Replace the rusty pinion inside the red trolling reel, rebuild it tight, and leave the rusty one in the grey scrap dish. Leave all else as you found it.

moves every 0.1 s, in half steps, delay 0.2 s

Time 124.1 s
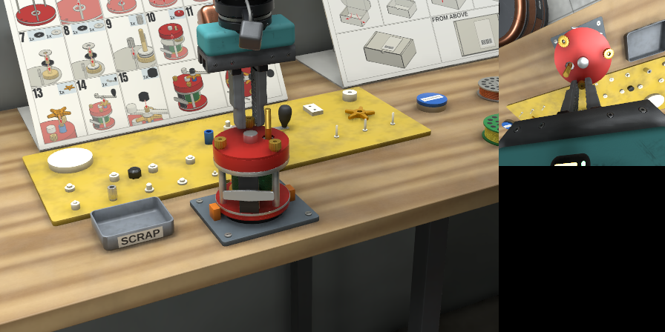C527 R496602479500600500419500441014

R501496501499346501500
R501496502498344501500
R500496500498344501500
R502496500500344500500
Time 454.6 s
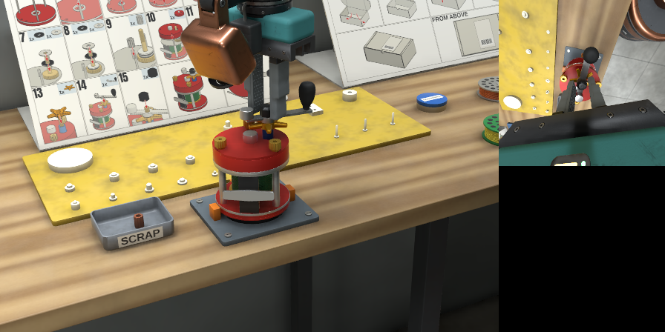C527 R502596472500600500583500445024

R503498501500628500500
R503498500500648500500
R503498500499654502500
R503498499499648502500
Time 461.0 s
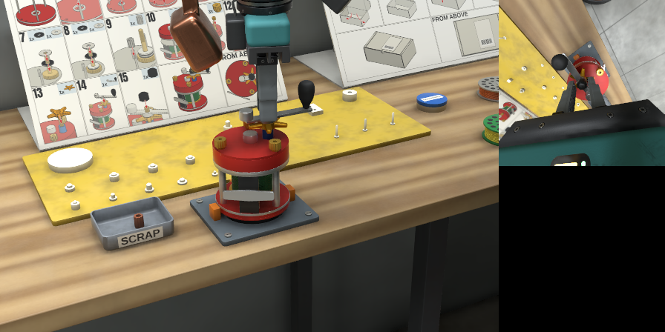C527 R502596472500600500535500407024

R503498499500390500500
R503498500500442500489
R503498500500518500500
R503498501500582500500
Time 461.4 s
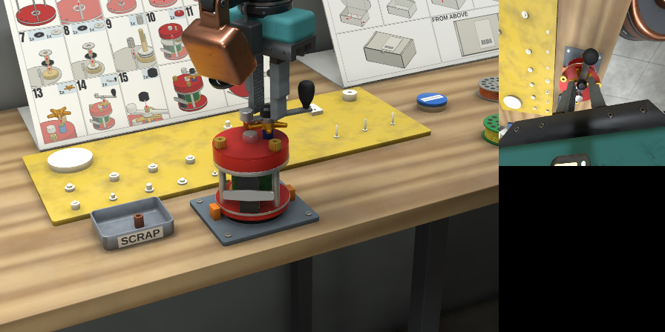C527 R502596472500600500585500447018

R503498501500626500500
R503498500500648500500
R503498500500654500500
R503498499500650500500
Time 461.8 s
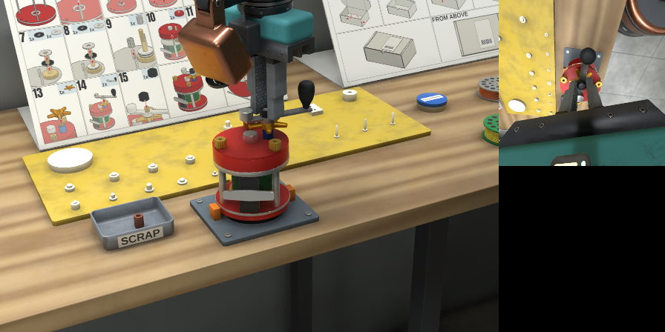C527 R502596472500600500557500418017

R502496501500610500500
R502496500500558500510
R502496500500482502507
R502496500500418502500
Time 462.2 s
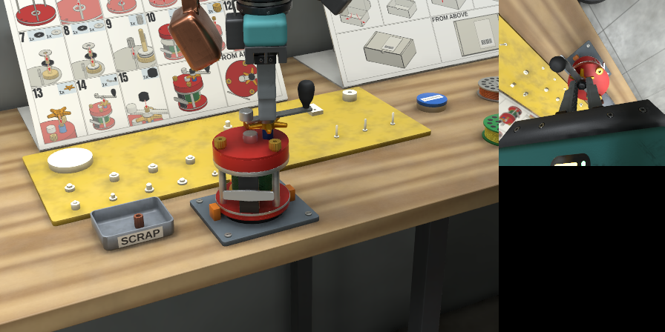C527 R502596472500600500485500401017

R504498499500374500500
R504498500500352500500
R502498500500346500500
R502498501500350500500
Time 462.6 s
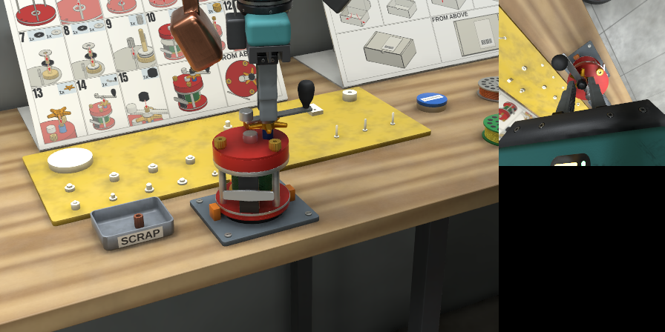C527 R502596472500600500535500407024

R503498499500390500500
R503498500500442500488
R503498500500518500500
R503496501500582500500
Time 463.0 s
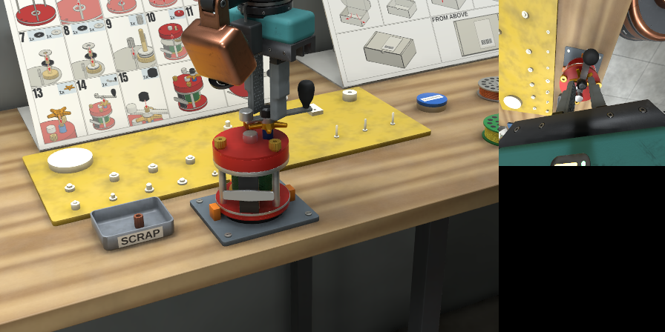C527 R502596472500600500583500445023

R503496501500626500500
R503496500500648500500
R503496500500654500500
R503498499500650500500
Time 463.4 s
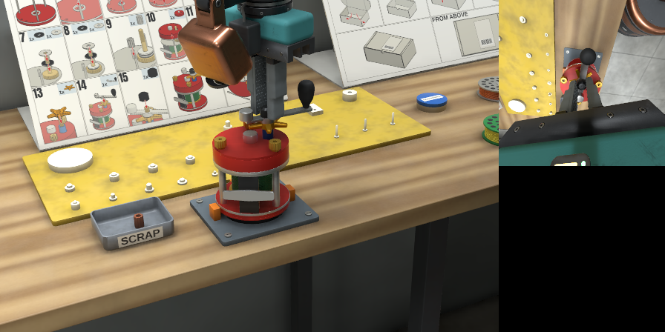C527 R502596472500600500557500418017

R502496501500610500500
R502496500500558502510
R502496500500482502507
R502498500500418500500
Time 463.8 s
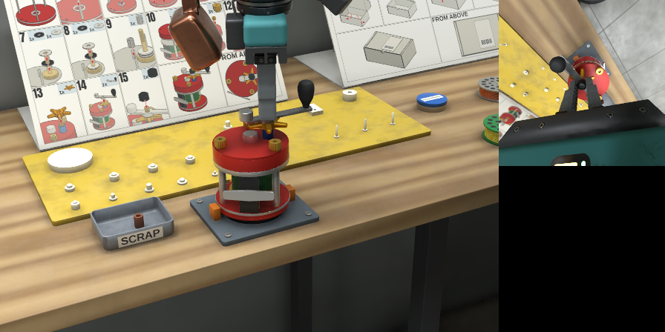C527 R502596472500600500485500401027

R502498500500374500500
R502498500500352500500
R502498500500346500500
R504498500500350500500
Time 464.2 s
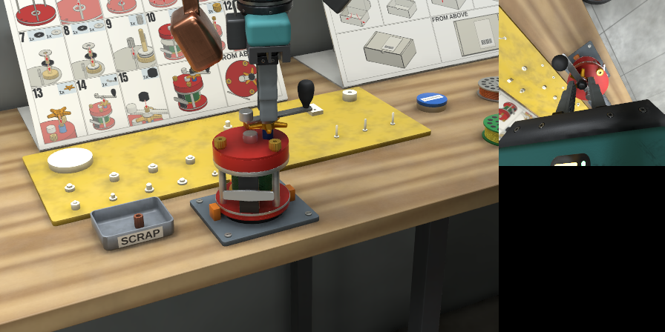C527 R502596472500600500526500403024

R503498499500390500500
R503498500500442500484
R503496500500518500500
R503496501500582500500
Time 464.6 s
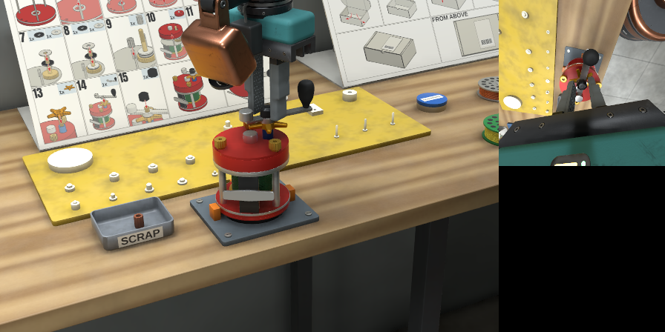C527 R502596472500600500585500447018

R503496501500626500500
R503496500500648500500
R503498500500654500500
R503498499500650500500
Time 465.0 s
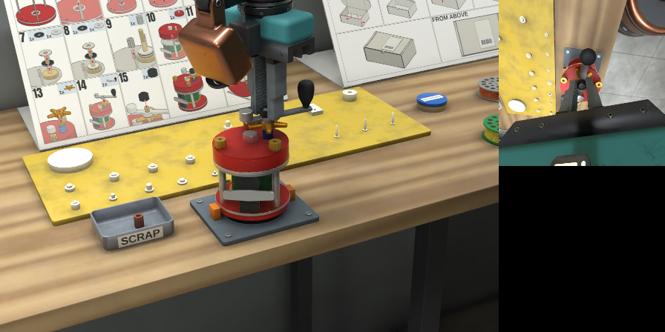C527 R502596472500600500548500412017

R502498501500612500500
R502496500500558500510
R502496500500482502507
R502496500500418502500
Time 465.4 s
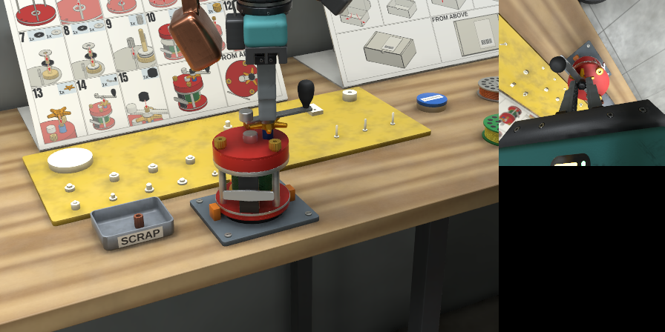C527 R502596472501600500486500401017

R502496500500374500500
R502496500500354500500
R502496500500346500500
R502498501500350500500
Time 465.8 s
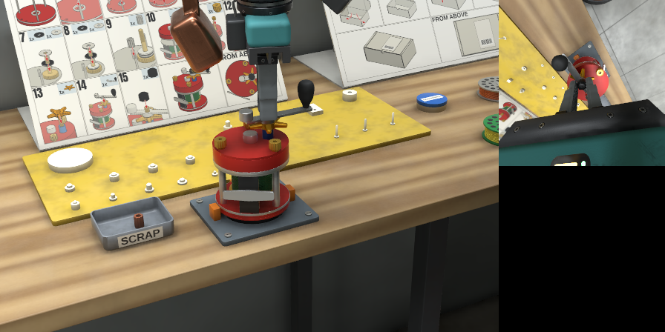C527 R502596472500600500526500403017

R503498499500388500500
R503498500500442500485
R503498500498518501500
R503498501498582501500
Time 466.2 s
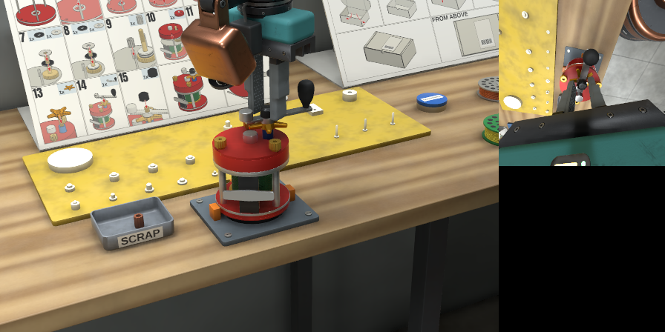C527 R502596472500600500584500445018

R503498501500626500500
R503498500500648500500
R503498500500656500500
R502498501500650500500
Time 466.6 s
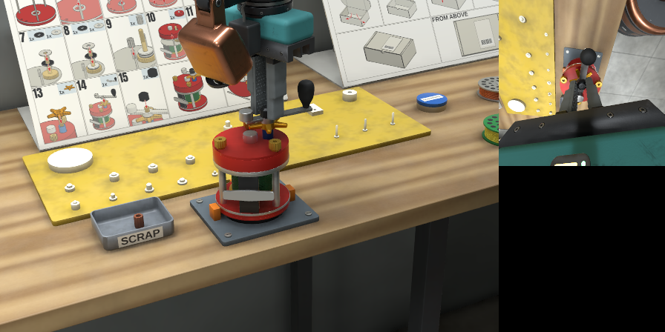C527 R502596472500600500557500418017

R502498501500612500500
hold
R502498500500530500500
hold
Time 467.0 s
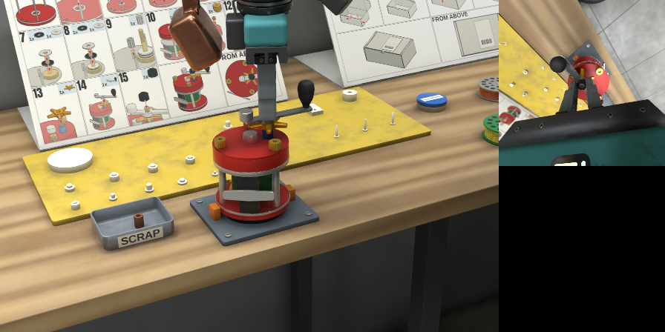C527 R502596472500600500489500401017

hold
hold
R504498499500456500510
R504498499500408500507
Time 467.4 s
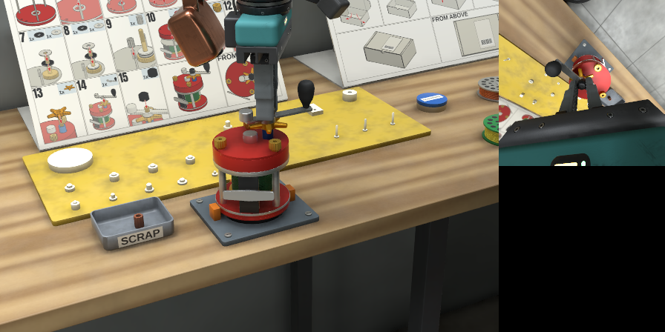C527 R502596472500600500481500402017

R502496500500368500500
R502496500500350502500
R502496500500346502500
R502498501500352500500
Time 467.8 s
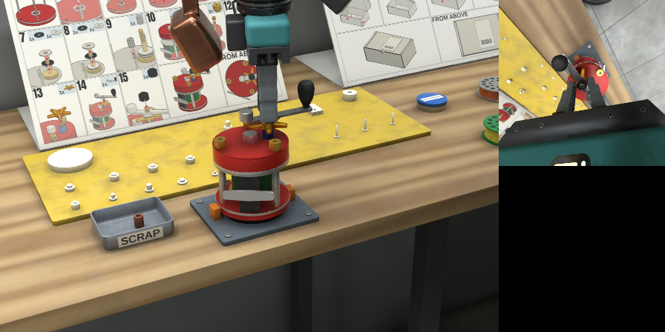C527 R502596472500600500536500407024

R503498499500390500500
R503498500500442500485
R503498500500518500500
R503498501500582500500
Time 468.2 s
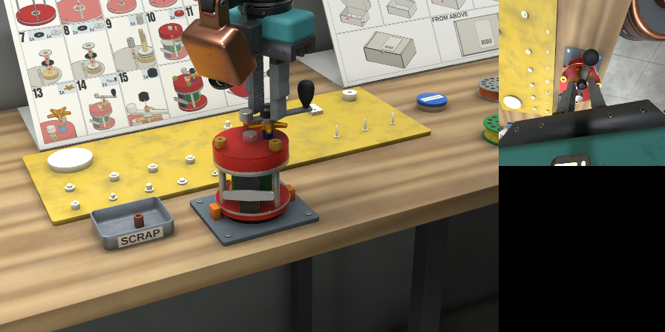C527 R502596472500600500583500445018

R503498501500626500500
R503498500500648500500
R503498500500656500500
R502498501502650501500
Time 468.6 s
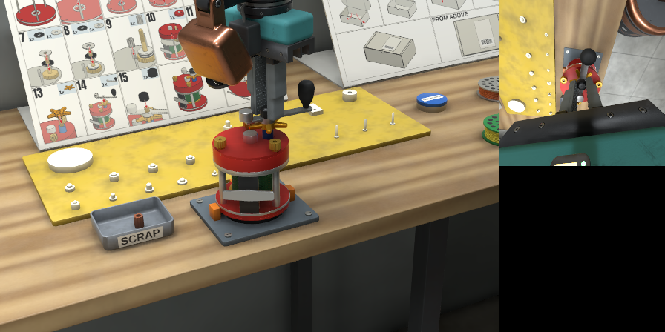C527 R502596472500600500549500413017

R502498501502612501500
R502498500502568502500
hold
hold
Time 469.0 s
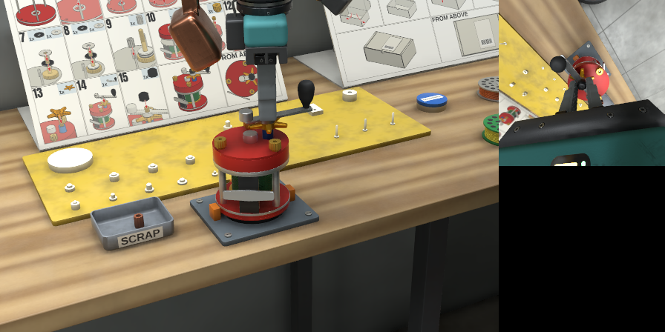C527 R502596472500600500489500401017

R502496500500504500500
hold
hold
R502496500500454500510
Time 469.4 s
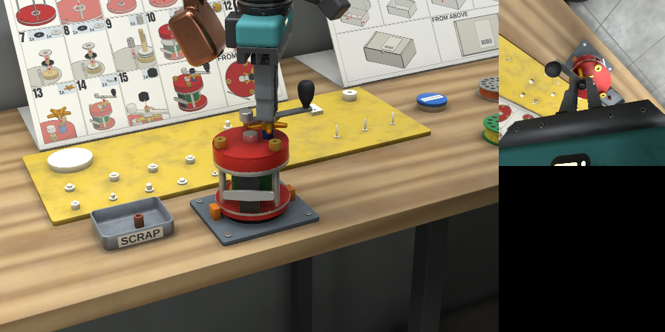C527 R502596472500600500481500402017

R502496500500408500507
R502498500500368500500
R504498500500350500500
R504498501500344500500
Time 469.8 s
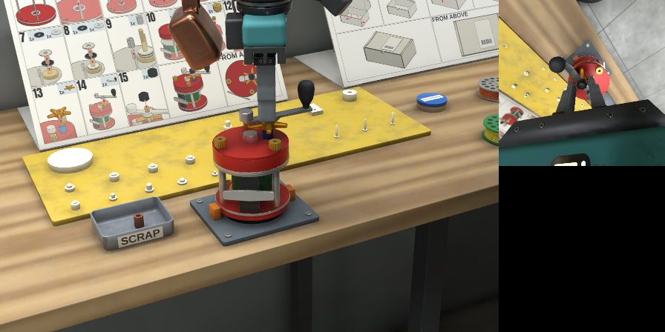C527 R502596472500600500526500403024

R504498501498350499500
R503498499498390499500
R503498500500442500485
R502498499500518500500
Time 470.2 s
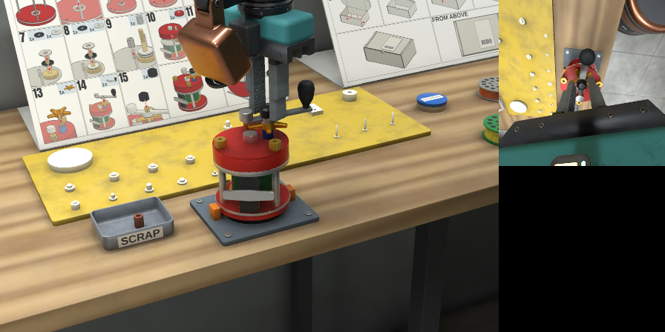C527 R502596472500600500584500445022

R503496501500582500500
R503496501500628500500
R503496500500650500500
R503496500502656501500
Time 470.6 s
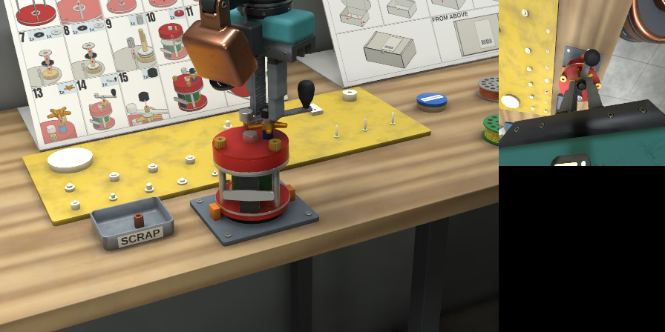C527 R502596472500600500557500418017

R503498499502650501500
R502498501502612501500
R502498500500568500500
hold
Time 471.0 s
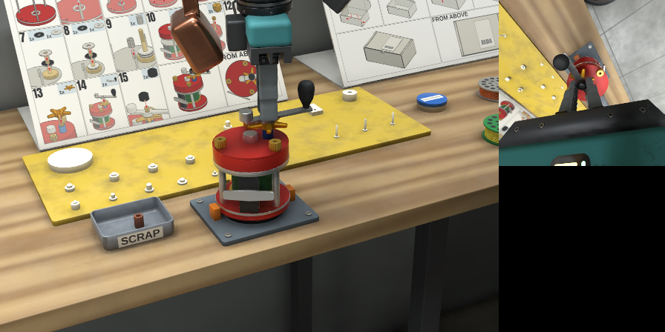C527 R502596472500600500494500400017

hold
hold
hold
R502498500500454502510
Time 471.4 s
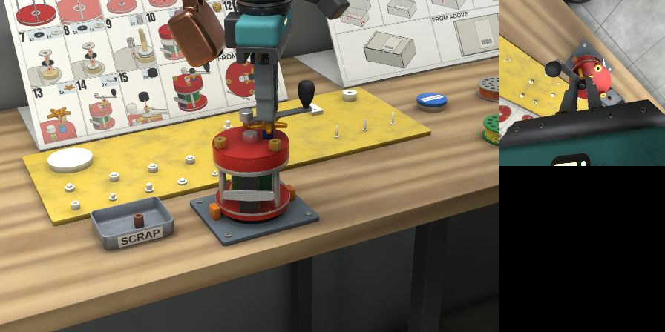C527 R502596472500600500481500402017

R502498500500408502507
R502498500500368502500
R502496500500350500500
R502496500500346500500
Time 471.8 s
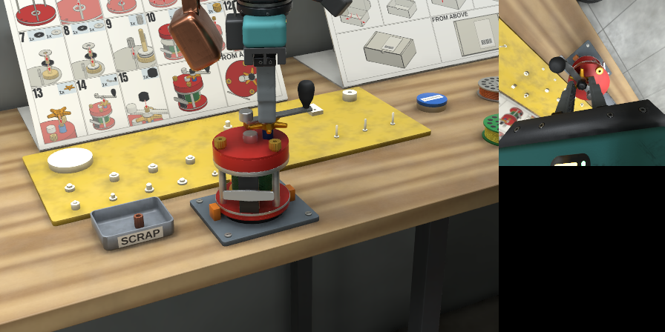C527 R502596472500600500526500403024

R502496501500350500500
R503498499500390500500
R503498500500442500485
R503498500500518500500
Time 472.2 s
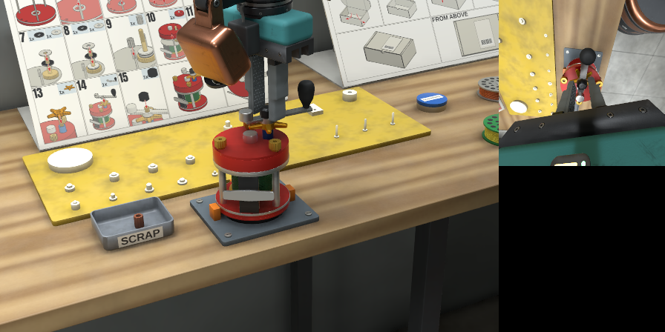C527 R502596472500600500581500441024

R503498501500582500500
R503498501500628500500
R503498500500648500500
R503498500500656500500
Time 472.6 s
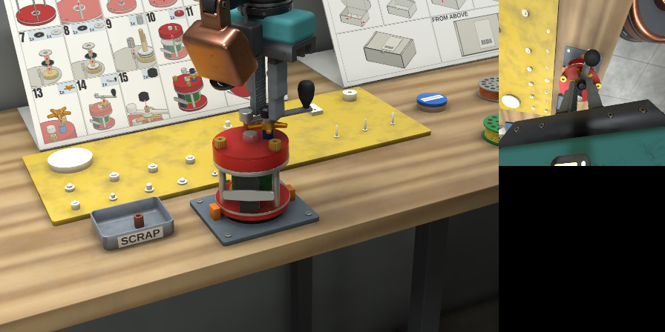C527 R502596472500600500557500418017

R503498499500650500500
R502498501502612501500
R502498500502568502500
hold
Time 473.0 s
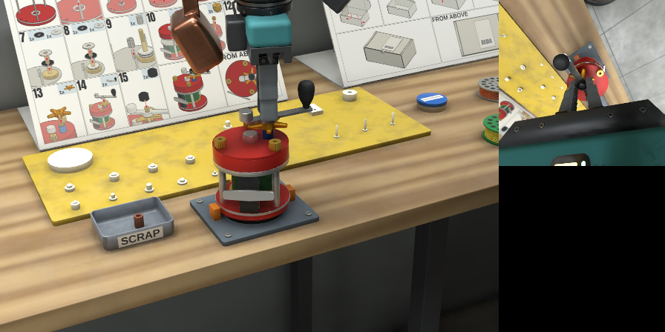C527 R502596472500600500494500400017

hold
R502498500500504500500
hold
hold
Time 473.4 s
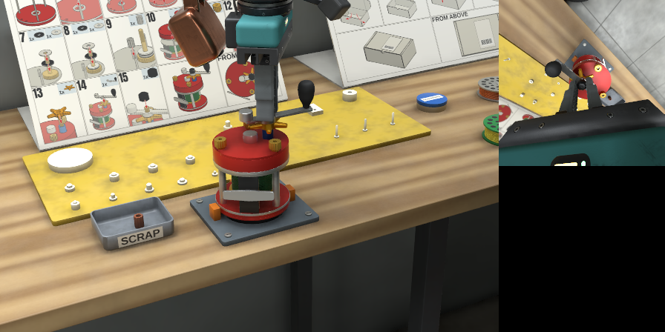C527 R502596472500600500481500402017

R502498500500454500510
R502498500500408500507
R502498500500366500500
R504496500500350500500
R504496501500344500500
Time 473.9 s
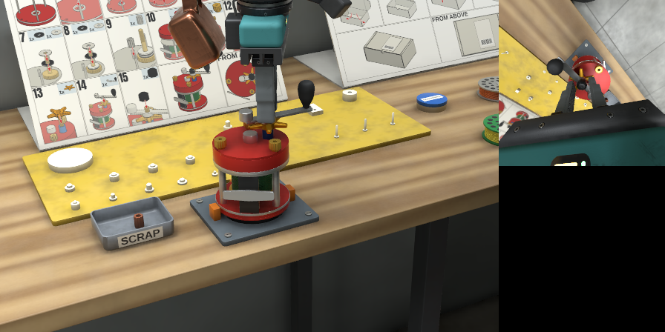C527 R502596472500600500506500400024

R504496501500352500500
R502498501498390499500
R503498500499442499485
R502498499500518500500
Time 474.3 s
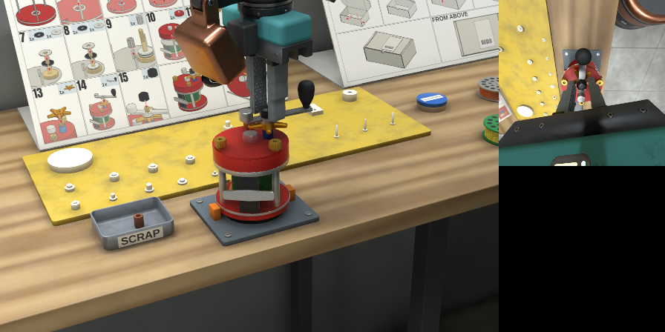C527 R502596472500600500581500441024

R502498499500582500500
R502498499500628500500
R503498500500648500500
R503498500502656501500
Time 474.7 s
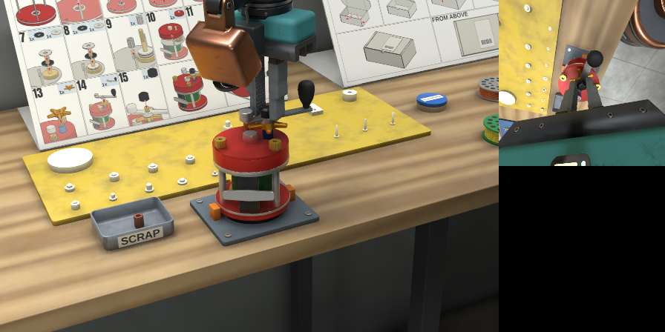C527 R502596472500600500572500431017

R502498501502650501500
R502498501502612501500
R502498500500568500500
hold
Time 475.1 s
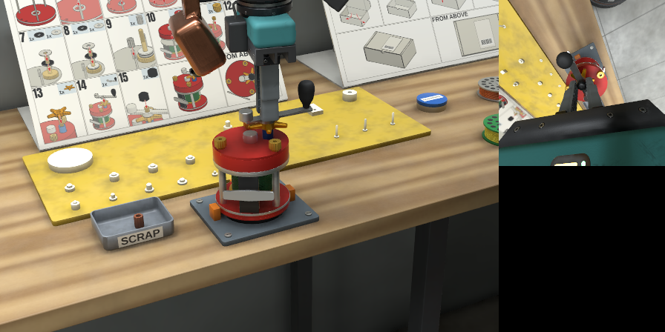C527 R502596472500600500494500400017

hold
hold
hold
R502496500500454502510
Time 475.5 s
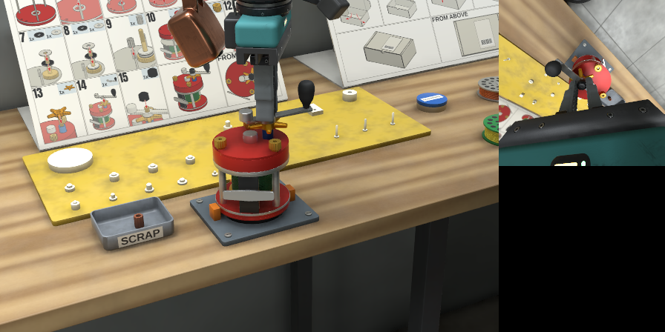C527 R502596472500600500481500402017

R502496500500408502507
R504498499500368500500
R504498500500352500500
R504498501500346500500
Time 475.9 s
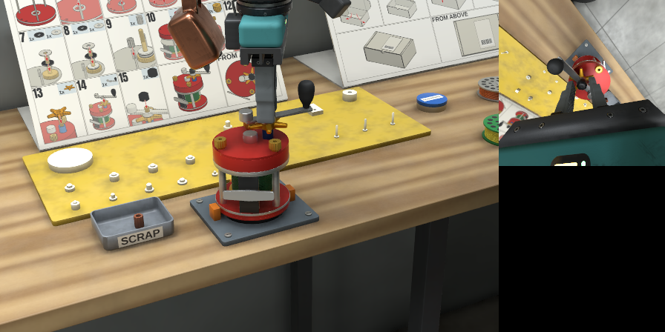C527 R502596472500600500516500401024

R502498501500350500500
R503496499500388500500
R503498500500442500485
R503498500500518500500
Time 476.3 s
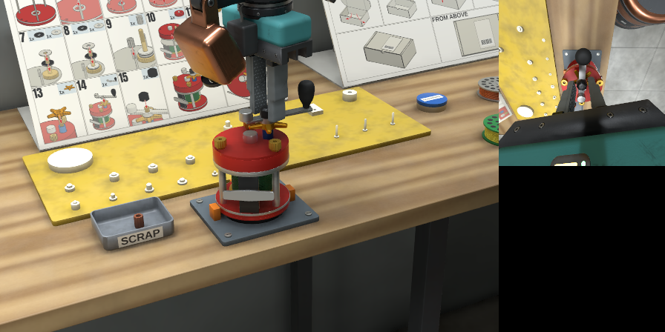C527 R502596472500600500576500435024

R503498501500582500500
R503498501500628500500
R502498499500648500500
R501498498500656500500
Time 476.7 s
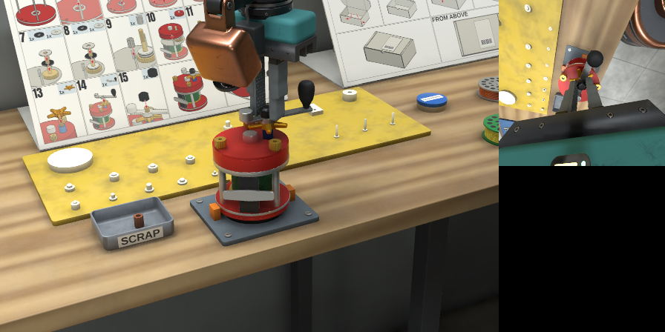C527 R502596472500600500572500431017

R502498501499650502500
R502498501499612502500
R504498500500568502500
hold
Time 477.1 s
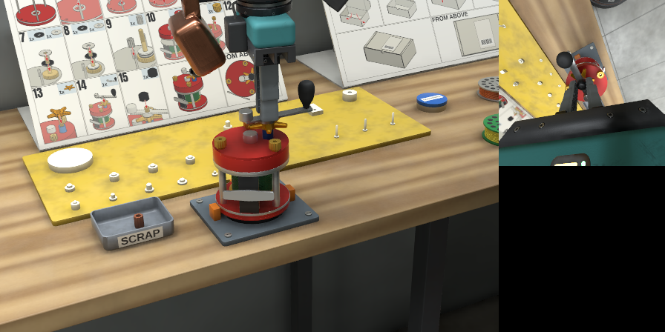C527 R502596472500600500494500400017

hold
hold
hold
R502498500500502500510
